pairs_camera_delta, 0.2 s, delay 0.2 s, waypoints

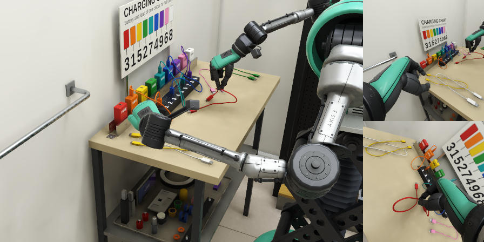R 134 -122 1518, -5 82 57, -99 2 -11, 0, tips 16 40 125, 18 50 125, 7 45 63, -10 43 56, -22 42 51. L -64 10 1148, 16 39 91, 52 75 -41, 14, tips 15 -27 125, 15 -68 126, 7 -43 74, -10 -41 66, -21 -39 60. Base. Camera 744, 4 -87 -50

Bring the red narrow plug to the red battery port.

R: position x=+3 y=+23 z=-4 rotation rx=-0.8 ry=+0.8 rz=+0.4 grip=+1 thumb thumb_x=+1 thumb_y=+21 thumb_z=-8 index index_x=+2 index_y=-18 index_z=-8 middle middle_x=+0 middle_y=+0 middle_z=+0 ring ring_x=+0 ring_y=+0 ring_z=+0 little little_x=+1 little_y=-1 little_z=+1 | L: position x=+0 y=+0 z=+0 grip=-1 thumb thumb_x=+0 thumb_y=+0 thumb_z=+0 index index_x=+0 index_y=+0 index_z=+0 middle middle_x=+0 middle_y=+0 middle_z=+0 little little_x=+0 little_y=+0 little_z=+0 | base forward=+0 left=-1 turn_left=+0.0
